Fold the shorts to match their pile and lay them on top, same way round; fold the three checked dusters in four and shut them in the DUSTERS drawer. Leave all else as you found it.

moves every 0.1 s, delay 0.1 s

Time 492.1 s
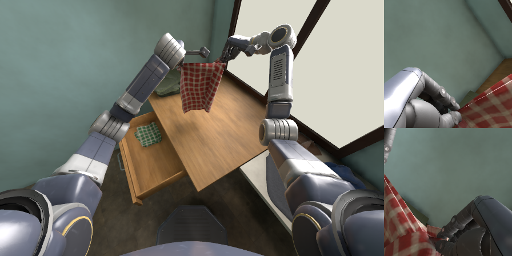C552 R540574402467586538444449566000t519540624i522553627m503543624r487547621l473549610e572591307 L489574393498587550504550413000t521459624i524447626m505460620r490457556l478458551e436587308 E500552

hold
hold
hold
hold
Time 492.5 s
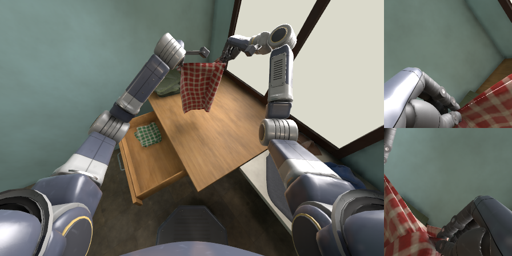C552 R540574402467586538444449566000t519540624i522553627m503543624r487547621l473549610e572591307 L489574393498587550504550413000t521459624i524447626m505460620r490457556l478458551e436587308 E500552

hold
hold
hold
hold
hold
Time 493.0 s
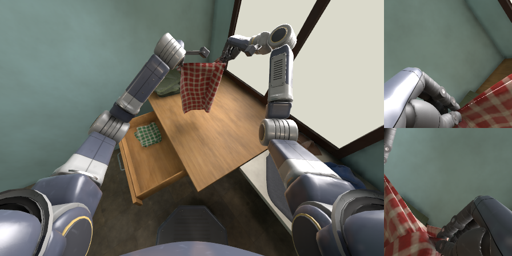C552 R540574402467586538444449566000t519540624i522553627m503543624r487547621l473549610e572591307 L489574393498587550504550413000t521459624i524447626m505460620r490457556l478458551e436587308 E500552

hold
hold
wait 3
R504500492499497498500 L500499493499501500500
R505500484498493497500 L502499484498502500500
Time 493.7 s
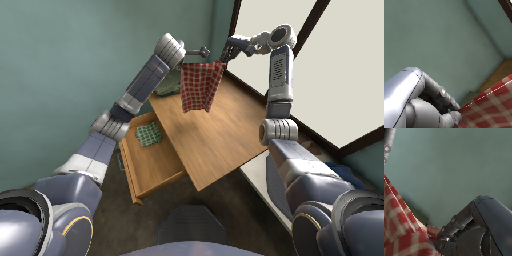C552 R540574402467586538444449566000t519540624i522553627m503543624r487547621l473549610e572591307 L489574393498587550504550413000t521459624i524447626m505460620r490457556l478458551e436587308 E500552

R507499475499489497500 L503499475496502501500
R508498468498487496500e515499496 L505499469495503501500
R509499466497486495500i496473487e514497497 L506499467495504500500
R509499466497485495500 L506500466495504500500
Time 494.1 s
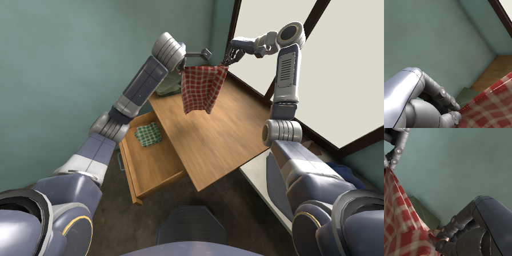C552 R541574392466589531433454558000t519540624i522553627m503543624r487547621l473549610e576591306 L491574383500589546500546411000t521459624i524447626m505460620r490457556l478458551e436588307 E500552

R508499466498484496500 L505500466495504500500
R508499466498485495500 L505499466494504501500e500498501
R508500466497485495500 L506499466494504501500e501495502
R508499466497485495500 L506499466494504500500
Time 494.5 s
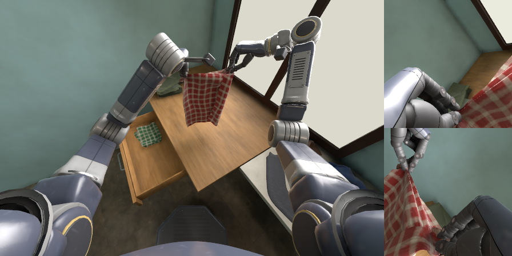C552 R544574377467592520419461544000t519540624i522554627m504543624r487547621l473549610e580591305 L494574368502592539494539408000t521459624i524447626m505460620r490457556l478458551e435589307 E500552

R507499465497485496500e510495498 L507499466495504500500
R507499465497485496500e516495495 L507499466495504500500
R507500465498487495500e521497491 L506500465494504501500
R506501465499489495500e523500488 L506501465495504501500
